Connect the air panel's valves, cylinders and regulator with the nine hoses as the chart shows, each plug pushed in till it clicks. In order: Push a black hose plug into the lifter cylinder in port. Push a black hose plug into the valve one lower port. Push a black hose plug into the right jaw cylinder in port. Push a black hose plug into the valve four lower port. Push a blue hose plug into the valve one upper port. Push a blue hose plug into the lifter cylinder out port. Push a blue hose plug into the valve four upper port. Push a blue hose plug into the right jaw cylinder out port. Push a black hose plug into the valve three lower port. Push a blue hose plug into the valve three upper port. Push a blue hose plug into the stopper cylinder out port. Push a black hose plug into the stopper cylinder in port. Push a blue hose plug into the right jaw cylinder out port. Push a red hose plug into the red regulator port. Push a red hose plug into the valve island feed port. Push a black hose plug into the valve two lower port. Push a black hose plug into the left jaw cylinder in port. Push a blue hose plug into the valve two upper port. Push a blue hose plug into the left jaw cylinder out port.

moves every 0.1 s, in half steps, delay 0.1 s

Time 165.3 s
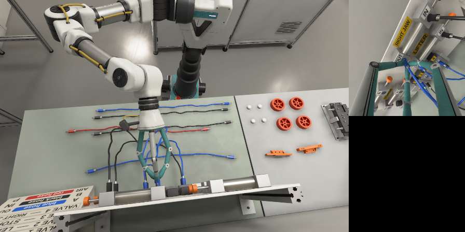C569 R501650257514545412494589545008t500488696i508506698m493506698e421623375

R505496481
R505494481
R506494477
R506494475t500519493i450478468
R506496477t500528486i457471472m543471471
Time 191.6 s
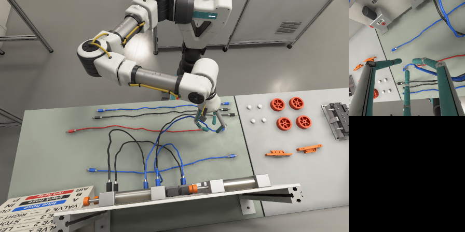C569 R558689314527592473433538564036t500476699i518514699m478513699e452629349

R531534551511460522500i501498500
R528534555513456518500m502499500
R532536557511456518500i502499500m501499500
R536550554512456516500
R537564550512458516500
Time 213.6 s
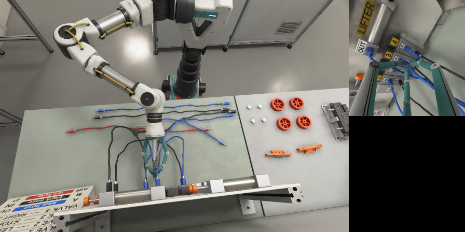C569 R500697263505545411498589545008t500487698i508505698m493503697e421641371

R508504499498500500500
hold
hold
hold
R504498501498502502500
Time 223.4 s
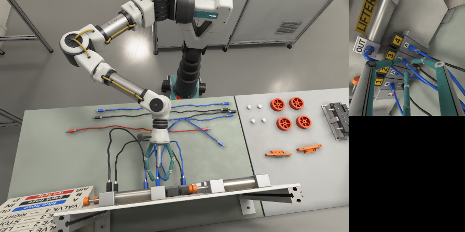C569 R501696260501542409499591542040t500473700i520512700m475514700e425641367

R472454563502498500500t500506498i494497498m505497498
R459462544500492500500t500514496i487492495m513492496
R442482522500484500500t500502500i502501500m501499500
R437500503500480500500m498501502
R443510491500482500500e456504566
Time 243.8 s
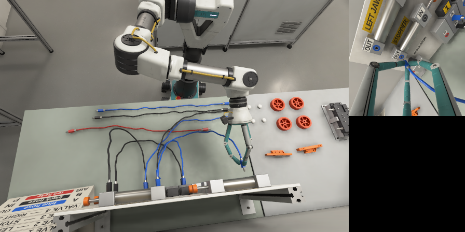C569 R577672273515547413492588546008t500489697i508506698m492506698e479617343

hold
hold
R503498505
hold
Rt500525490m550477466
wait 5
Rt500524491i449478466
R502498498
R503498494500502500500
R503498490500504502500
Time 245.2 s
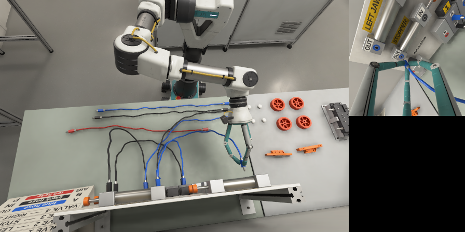C569 R577672272515547413492588546008t500488697i508506698m492506698e479618343

R506498489
R506496487
R504496486
R504498486
R504498486
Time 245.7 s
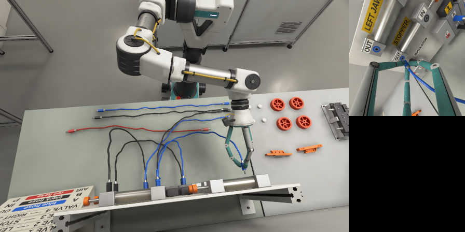C569 R577672270514547413492588546008t500488697i508506698m492506698e481618343

R504498486t500523491i449478465m551478466
R504496486
R504496486
R504496486t500523492i450479467
R504496486
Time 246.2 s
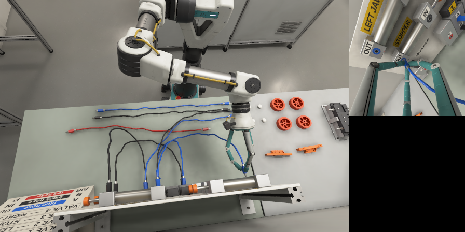C569 R578672267514547413492588546008t500488697i508506698m492506698e481619342

R505496482t500522492m550479467
R505496481
R505496481
R503496478
R504496474
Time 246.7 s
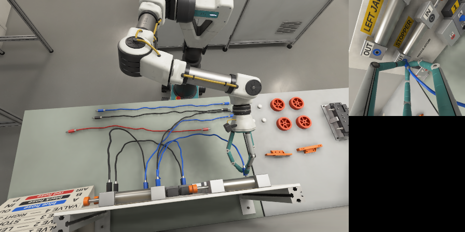C569 R578671265514547413492588547009t500490697i507508698m492507698e482619342

R504496472
Rt500530485i457471471m544471471
hold
hold
hold
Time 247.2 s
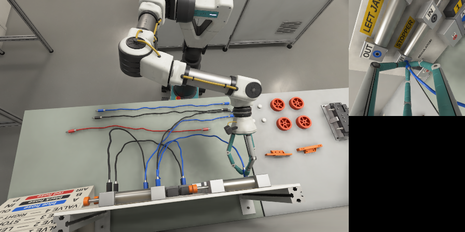C569 R578671264514547413492588547008t500493695i508509698m492508698e483620342

R501500490
R501502496e498498502
R500502502
R501502506
hold
Ri457473472m544474472
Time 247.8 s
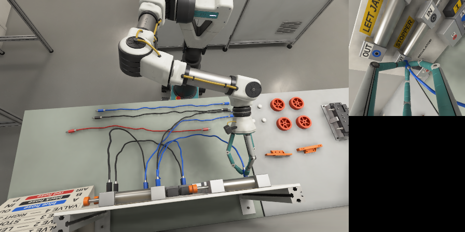C569 R578672264514547413492588546008t500490695i508507698m491506698e482619342

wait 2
Rt500516494i476486489m524486489
R502498502t500501500i500500501m500500501
Rt500499500i501500500m499500500
Rt500499500i501501500m499501500
Rt500499499i501501499m499501499
Rt500498499i502501499m499501499
R502498502t500492501i508503500m492504500
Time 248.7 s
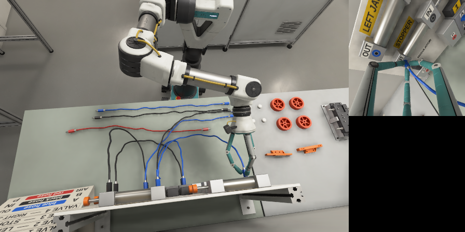C569 R578672264514547413492588546015t500487696i511508698m489508698e482619342

Rt500490503i508503501
Rt500493503i506502501m494503501
Ri503501501
R500494512t500497502m499500501
R497488534
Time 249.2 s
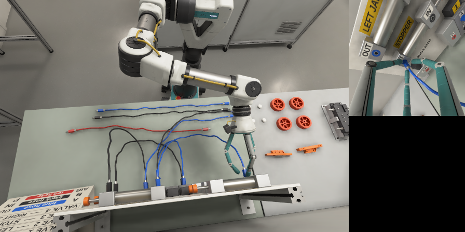C569 R578672264514547413492588546031t500479698i519512699m481512699e482619342

R495470562t500497502i501500500
R493446590502498500500t500499500e475460517
R496438607506488501500t500501500e462452523
R503448614513476506500t500501499
R510472609519466509500
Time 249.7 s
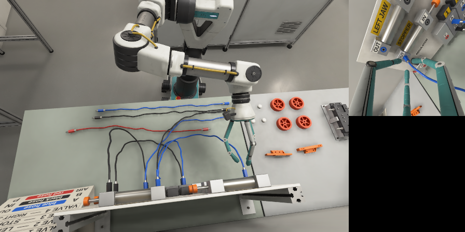C569 R577664279517548414491588547034t500476700i520512699m480512700e476612346

R516490599523458509500
R519502592523456509500
R518508586525454510500e446510512
R518514584525454510500e452512511
R516518581525454512500
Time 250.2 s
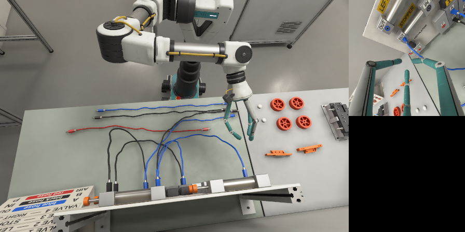C569 R581664299535562429471579554034t500477699i520512699m480512700e466611348

R515524577524456514500
R513530575524456516500
R512538569522456517500
R511546564521456519500
R514548559519456521500
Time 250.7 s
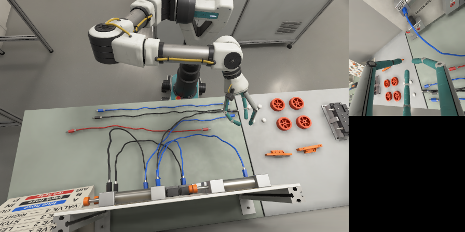C569 R584671315546576453446566553034t500477699i520512699m480512700e462616348

R518550557517456523500
R520548556515456524500
R524546556512456526500
R524542554510456526500
R528542557508456526500
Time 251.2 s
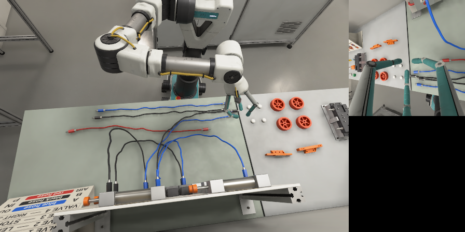C569 R587682327543587475423550540034t500477699i520512699m480512700e468621344

R528542555508456527500
R528542557506456527500
R530542555506456527500
R530546557506456527500
R532554555506456525500
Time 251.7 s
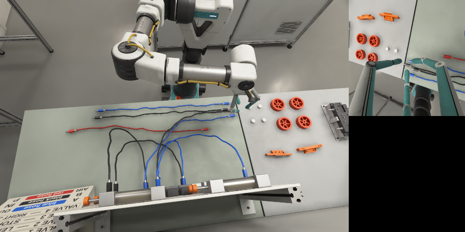C569 R591691339531595491406532515034t500477699i520512699m480512700e482624341

R532568555506458525500
R528576545505466521500e566528492
R520574529504478515500
R514556516
R507534507
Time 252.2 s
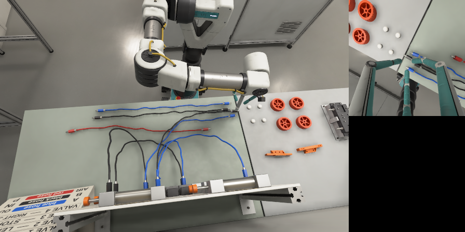C569 R595705348518598501402518493034t500477699i520512699m480512700e495629339

hold
hold
hold
hold
R508508503501496490500t500504500i496498500m503498500
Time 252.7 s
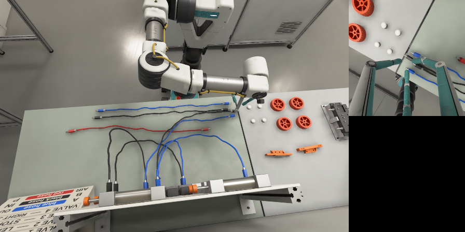C569 R596708349517599501402517492034t500477699i520512699m480512700e495630339

R518520505503492480500t500509498i488493497m512492496
R525536506503490468500t500501500i499499500m502499500
R530546504504488462500t500504500i495497499m505497499
R530556504503488464500t500498502i504502502m496503502
R526562504503488468500t500499501
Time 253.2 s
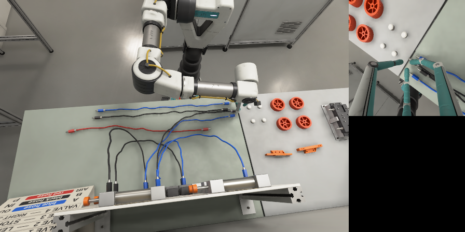C569 R601715350535593505408536486019t500483699i513508698m487507699e487642338

R520556503
R512546504502496488500
R507526507
R502512510
R502504516
